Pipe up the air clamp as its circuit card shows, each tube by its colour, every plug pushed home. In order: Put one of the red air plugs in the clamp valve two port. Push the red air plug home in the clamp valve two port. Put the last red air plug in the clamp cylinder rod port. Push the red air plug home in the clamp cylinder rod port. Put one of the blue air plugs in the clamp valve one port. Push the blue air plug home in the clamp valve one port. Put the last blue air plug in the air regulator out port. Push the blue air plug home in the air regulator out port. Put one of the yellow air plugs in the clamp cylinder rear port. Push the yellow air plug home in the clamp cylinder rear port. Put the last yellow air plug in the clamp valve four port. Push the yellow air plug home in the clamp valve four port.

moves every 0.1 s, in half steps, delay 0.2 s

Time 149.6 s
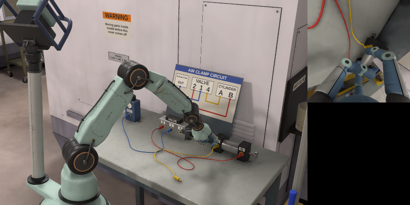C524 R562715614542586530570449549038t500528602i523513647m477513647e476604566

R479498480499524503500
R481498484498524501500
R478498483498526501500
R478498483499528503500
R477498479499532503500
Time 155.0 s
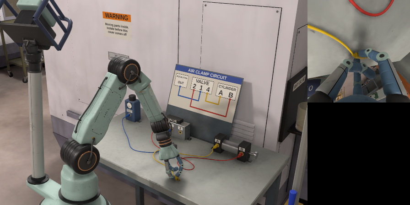C524 R522736579526591467557458429019t500529602i512501642m488501642e470604573

R498458505500494500500
R490438530500480500500
R484432558500462500500
R480448581500450500500
R479472594500442500500
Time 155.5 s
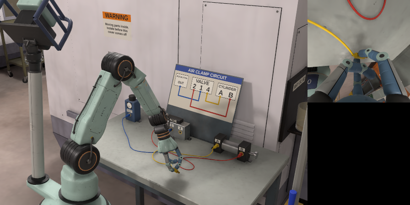C524 R520722588533591473570458443019t500529602i512501642m488501642e462597569

R481488598500436500500
R483496597500432500500
R486498589500432500500
R489498586501430502500
R492498587501430502500
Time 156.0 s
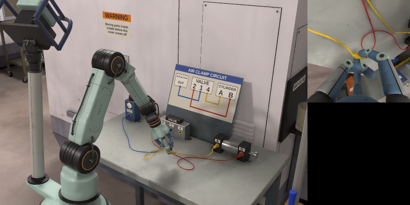C524 R516720613542590494590457489019t500528602i512501642m488501642e455596572

R496500588500432500500
R497500585501434502500
R500500582503440501500
R503502578503448501500
R505508573500454500500
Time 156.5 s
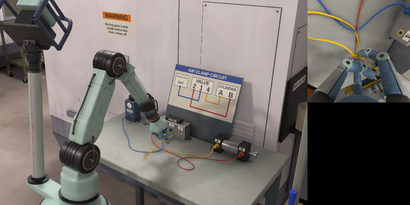C524 R514719637537591520579458544019t500529602i512501642m488501642e457599576

R510518574500458500500
R516530573503462501500
R526532561503472501500
R532526543500482500500
R526516528
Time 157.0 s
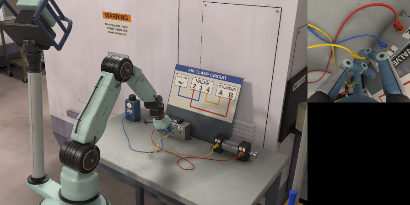C524 R519726658527591532558458570019t500529602i512501642m488501642e464608585

R516508519
R508502510
R504500505
hold
hold
